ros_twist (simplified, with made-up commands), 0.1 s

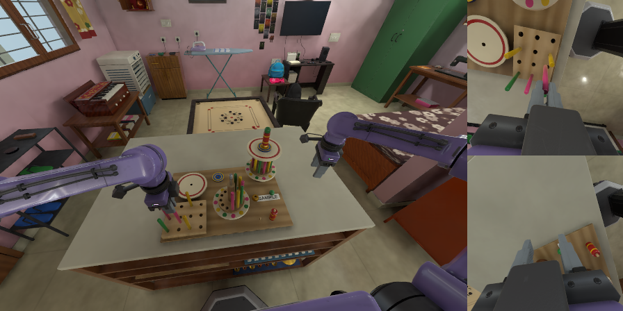R 486 -398 183, 0 0 -100, -94 34 0, 48. L 396 154 194, 0 0 -100, -100 2 0, 11. Base. Camera 130 -11 661, 71 -10 -70, -14 -99 0

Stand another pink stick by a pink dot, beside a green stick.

right_twist: {linear: {x: 0.000, y: 0.000, z: 0.000}, angular: {x: 0.00, y: 0.00, z: 0.00}}
right_gripper: {position: 0.048}
left_twist: {linear: {x: 0.108, y: -0.176, z: 0.075}, angular: {x: 0.00, y: 0.00, z: 0.00}}
left_gripper: {position: 0.000}
cmd_vel: {linear: {x: 0.000, y: 0.000}, angular: {z: 0.00}}
